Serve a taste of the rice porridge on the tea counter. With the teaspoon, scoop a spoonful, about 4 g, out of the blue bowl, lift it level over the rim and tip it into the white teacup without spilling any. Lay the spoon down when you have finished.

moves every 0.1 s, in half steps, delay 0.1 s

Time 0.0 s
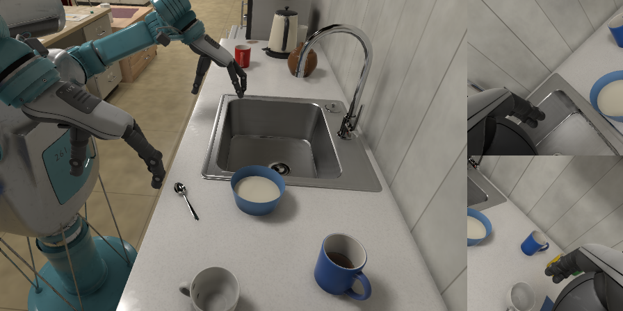C539 R456573327500600500600500491096t515488623i521606624m504606625e388566288 L489587421500600500400500509096t515512623i521394624m504394625e445566489

hold
Rm500498500
Ri498500500m500481499
Ri496500500m500456485
Ri495500500m501444462
Rm502457456
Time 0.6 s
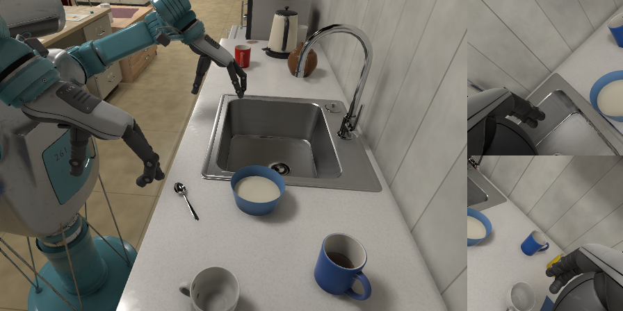C539 R456573327500600500600500491087t515488623i519605624m504574618e388566288 L489587421500600500400500509096t515512623i521394624m504394625e445566489

Ri498500500m502481467
Rm501495486
Rm501499493
Ri499499500m500500495
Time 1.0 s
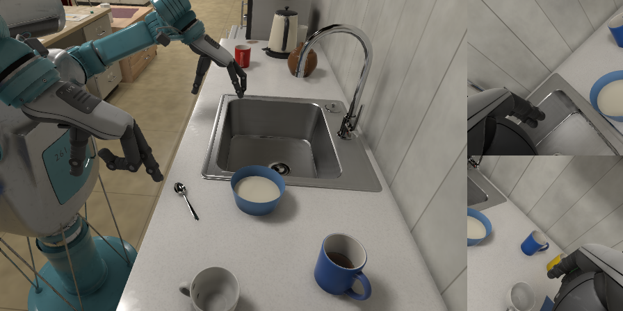C539 R456573327500600500600500491072t515488623i516605624m506544579e388566288 L489587421500600500400500509096t515512623i521394624m504394625e445566489

R502504503500498500500t500506501i499494501
R505510509500496500500t500511501i500489501
R509522520500494500500t500512501i500486499
R516536532500490500500t500511499i500487493
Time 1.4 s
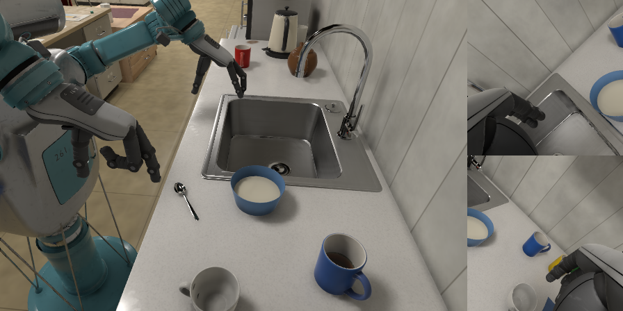C539 R457575329500600500600500493060t515496624i515596625m506544574e388566288 L489587421500600500400500509096t515512623i521394624m504394625e445566489

R523548544500484500500t500511494i500487486
R529560555500480500500t500513486i501488484
R532566560500478500500t500511484i501490489
R531570563502476499500t500509487i501490495
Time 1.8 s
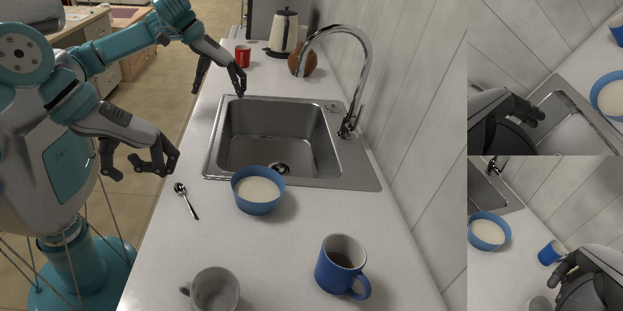C539 R462586339500600499600500505034t516512616i516578610m506544574e392568289 L489587421500600500400500509096t515512623i521394624m504394625e445566489

R531570563502476499500t501511493i501490499
R531570563500476500500t501510498i500495500e536510514
R533568562500478500500t502511499i501495500e539512517
R532568560502478499500t500501500i500498499e540516518
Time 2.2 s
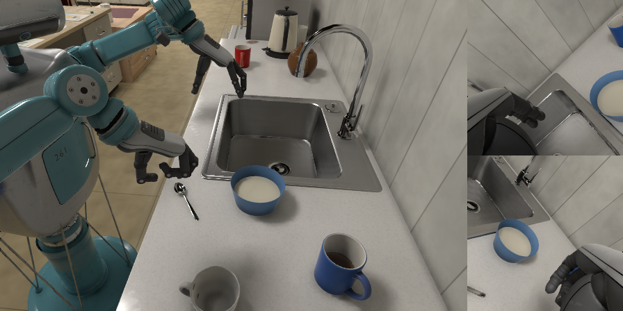C539 R469600352500600499597501522018t516523606i517569608m506544574e399571291 L489587421500600500400500509096t515512623i521394624m504394625e445565489

R529570555502478499500t500502498i501493497m500500498e537520516
R524572546502482499500t500497500i500498500m500500501e534520515
R519570538500484500500t501502500m500500501
R515570531500486500500
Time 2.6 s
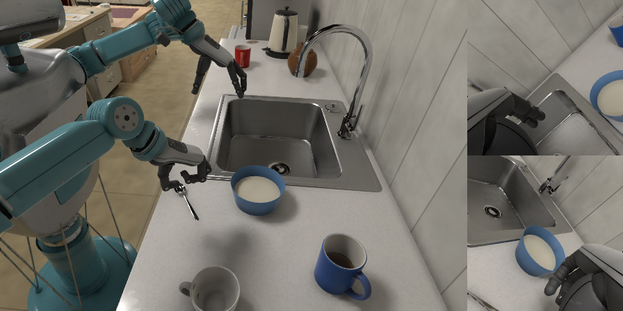C539 R474615363500600500593500536014t517525606i518564606m506544574e407575295 L489587421500600500400500509096t515512623i521394624m504394625e445566489

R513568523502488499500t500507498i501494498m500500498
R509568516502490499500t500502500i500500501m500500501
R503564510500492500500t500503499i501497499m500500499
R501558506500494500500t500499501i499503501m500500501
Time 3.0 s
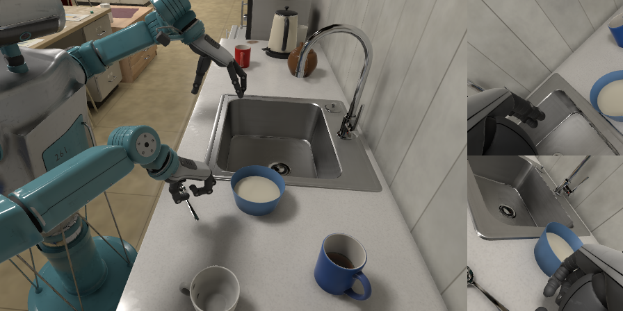C539 R477630367500600500590500544008t517530605i518563607m506543574e412581297 L489587421500600500400500509096t515512623i521394624m504394625e445566489

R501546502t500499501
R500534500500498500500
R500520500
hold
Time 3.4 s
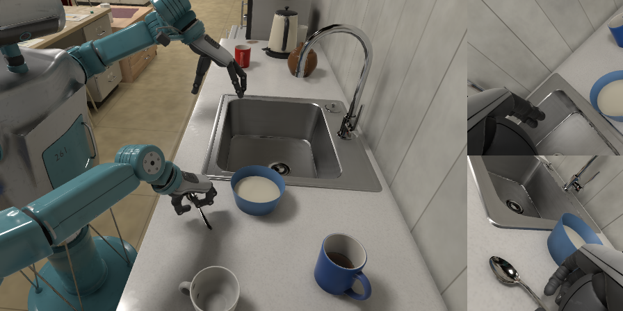C539 R477639368499600500589501546010t517529606i518565607m506543574e413586297 L489587421500600500400500509096t515512623i521394624m504394625e445566489

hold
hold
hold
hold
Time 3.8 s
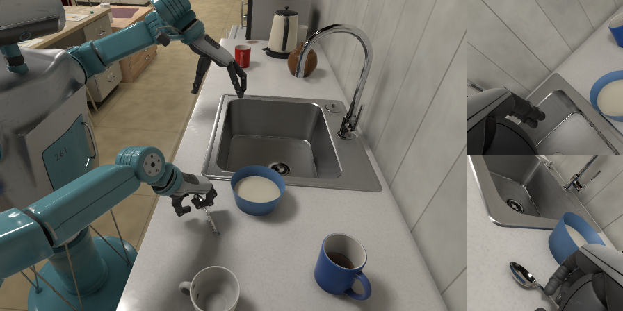C539 R477639368499600500589501546010t517529606i518565607m506543574e413586297 L489587421500600500400500509096t515512623i521394624m504394625e445566489

R505498493
R512498484501500497500
R523498471
R531500462
R540502461
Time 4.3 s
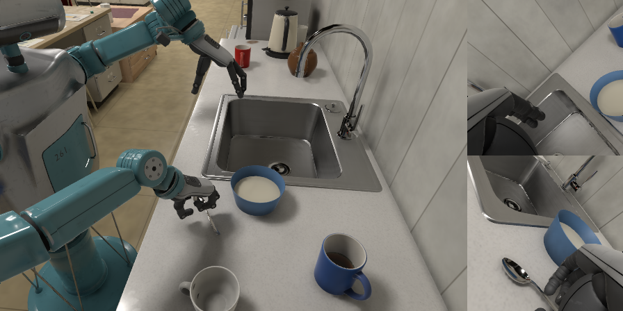C539 R479639365501600500589499546010t517529606i518565607m506543574e412586296 L489587421500600500400500509096t515512623i521394624m504394625e445566489

R543502466e505496504
R537502479
R525502491
R512504498
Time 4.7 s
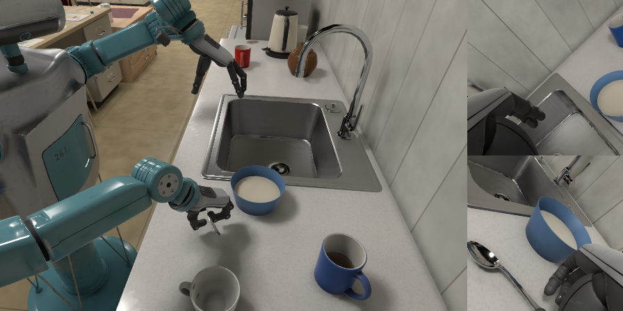C539 R487639358500600500589499546010t517529606i518565607m506543574e413586297 L489587421500600500400500509096t515512623i521394624m504394625e445565489

R504500500
hold
hold
hold
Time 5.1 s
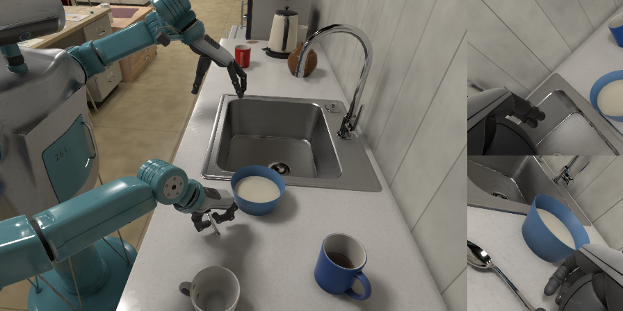C539 R489639358500600500589499546010t517529606i518565607m506543574e413586298 L489587421500600500400500509096t515512623i521394624m504394625e445566489

R499504498
R499508498
R500512500
R502512499
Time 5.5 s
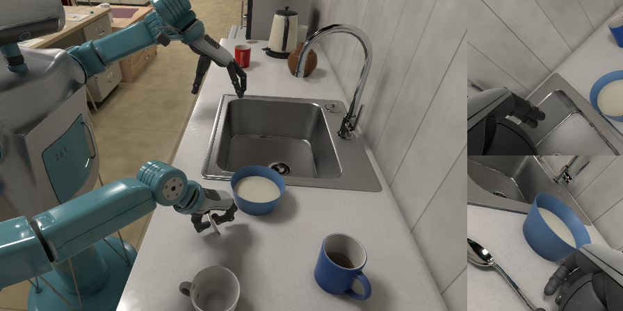C539 R489640357501600500589499546010t517529606i518565607m506543574e413587297 L489587421500600500400500509096t515512623i521394624m504394625e445566489

R500512500
R500512500
R500512500
R500512500
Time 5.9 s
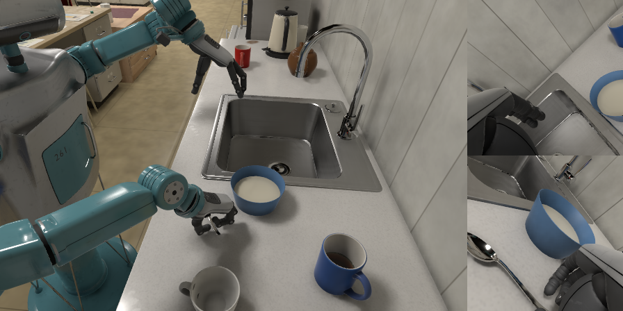C539 R489643357500600500589499546010t517529606i518565607m506543574e413588298 L489587421500600500400500509096t515512623i521394624m504394625e445565489

R500512500
R500512500
R500512500
R500500500
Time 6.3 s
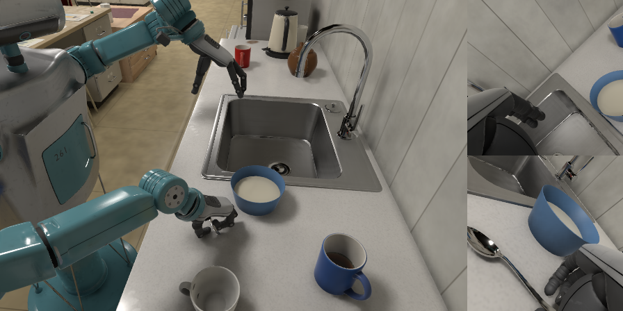C539 R489645357501600500589499546010t517529606i518565607m506543574e414589298 L489587421500600500400500509096t515512623i521394624m504394625e445565489

hold
Ri500500501
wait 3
Rt500501500i500499500
Rt500505500i500495500
R500502500498500501500
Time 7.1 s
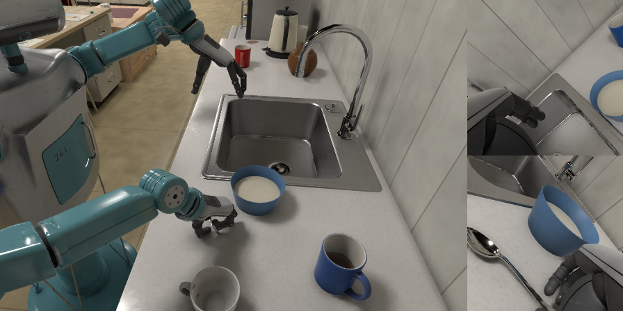C539 R489645357501600500589499546010t517529606i518565608m506543574e414589298 L489587421500600500400500509096t515512623i521394624m504394625e445566489

Ri500495500
Rt500502500i500495500
hold
Rt500502500i500495500
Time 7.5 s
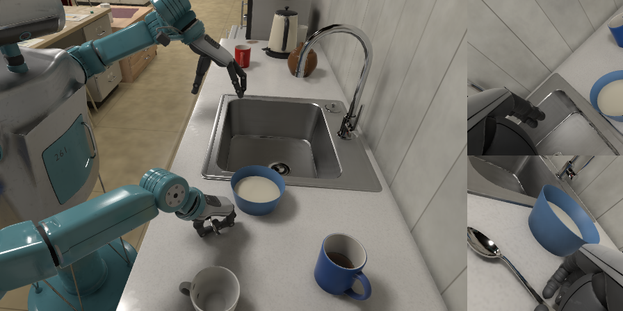C539 R489645357500600500589500546003t517534606i518559608m506543574e414589298 L489587421500600500400500509096t515512623i521394624m504394625e445565489

Rt500503500i500495500
hold
Rt500499500i500499500
Rt501501498i501498498m500500499
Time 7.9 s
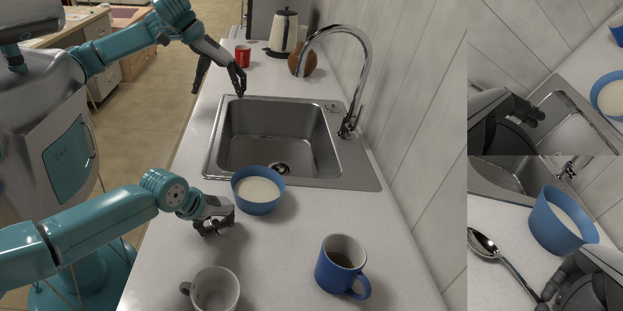C539 R489645357500600500589500546000t517536607i519555608m506543574e414589298 L489587421500600500400500509096t515512623i521394624m504394625e445565489

Rt501503497i501496497m500500497
hold
Rt500505498i500495498m500500497
Rt500504499m500500497
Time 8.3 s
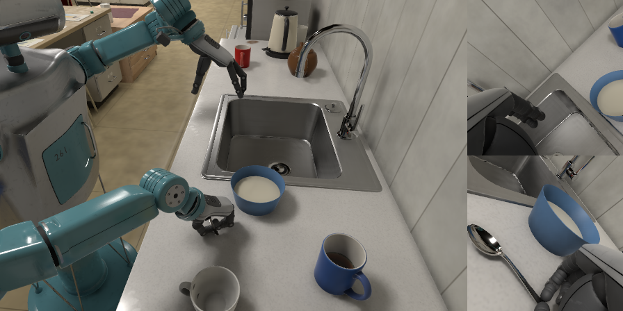C539 R489645357500600500589500546000t518536605i519555607m506543572e414589298 L489587421500600500400500509096t515512623i521394624m504394625e445566489

Rm500500497
Rm500500497
Rm499498499
hold
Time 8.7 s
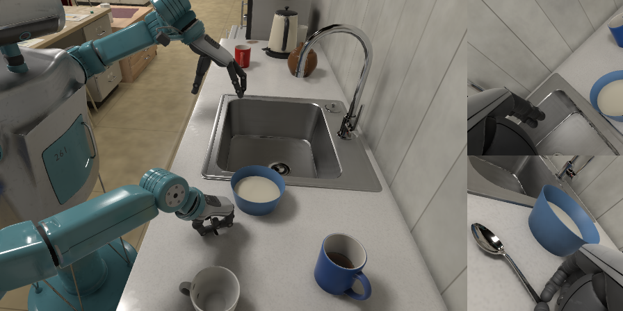C539 R489645357500600500589500546000t518535606i519554608m506544568e414589298 L489587421500600500400500509096t515512623i521394624m504394625e445565489

Rm499498499
Rm500498499
Rm500498499
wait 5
R500496500
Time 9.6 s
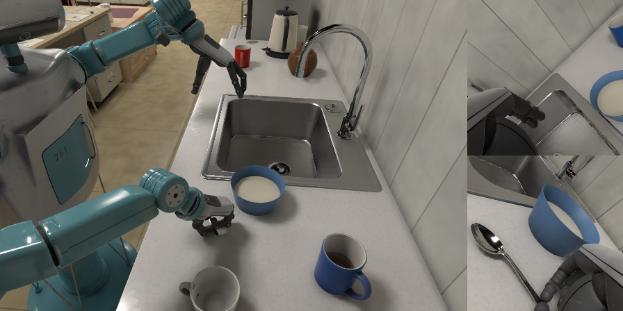C539 R489645357500600500589500546000t518535606i519554608m506540567e414589298 L489587421500600500400500509096t515512623i521394624m504394625e445566489

R500490500
R500480500
R500470500
R500464500
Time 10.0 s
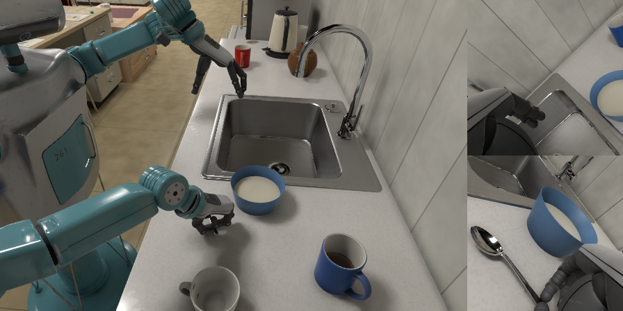C539 R489643357500600500589500546000t518536606i519554608m506540567e414588298 L489587421500600500400500509096t515512623i521394624m504394625e445566489

R500462500
R502468499
R500480500m500499501
R500492500i500499499
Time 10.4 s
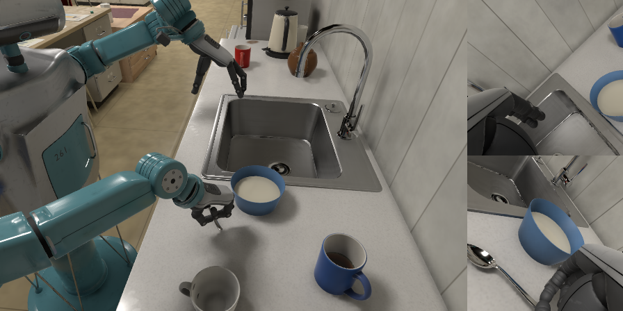C539 R489636357500600500589500546000t518538605i519551606m506540567e413585298 L489587421500600500400500509096t515512623i521394624m504394625e445565489

Rm500499501
Rm500499501
Rm500499501
Rt499499502i499504502m500502504
R498504497t499493503i498511502m500505506
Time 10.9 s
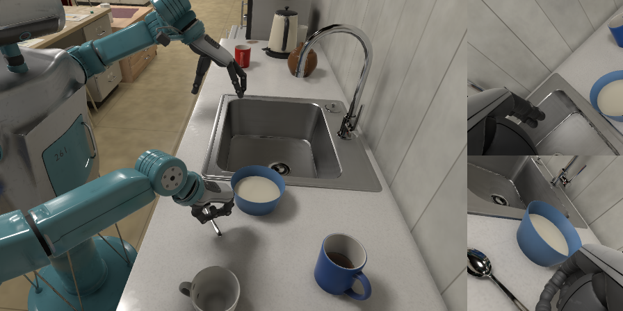C539 R489634357500600500589500546000t518539605i519551606m506538568e413585298 L489587421500600500400500509096t515512623i521394624m504394625e445565489

R498508492500502500500t499492500i498513501
R495514487t500492500
R494518485500504500500
R494522485
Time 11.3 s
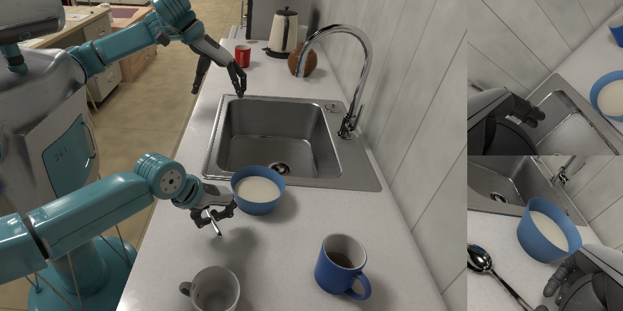C539 R488636356500600500589500545007t517532606i518564607m506543574e412586297 L489587421500600500400500509096t515512623i521394624m504394625e445565489

R495522487m500501500
R497520490500502500500
R500518496
R500512500
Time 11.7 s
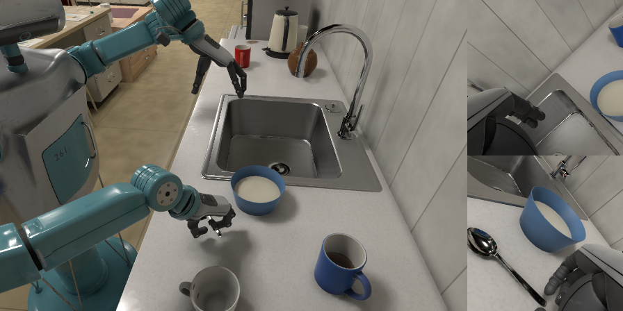C539 R487640353500600500590500544010t518529606i518565607m506543574e411588295 L489587421500600500400500509096t515512623i521394624m504394625e445566489

R500506500
hold
hold
hold
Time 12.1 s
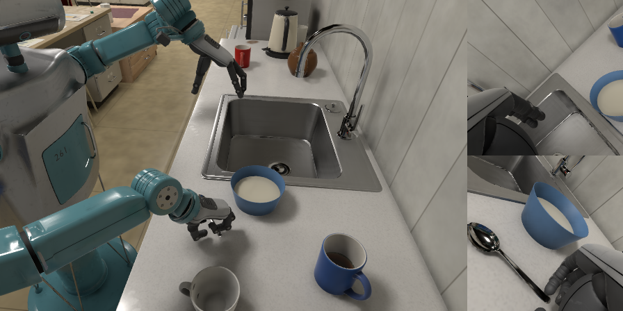C539 R487642353500600500590500543010t518529606i518565607m506544574e411588295 L489587421500600500400500509096t515512623i521394624m504394625e445565489

R498500501
R496502500501500502500
R496506500
R498510501
R500512500
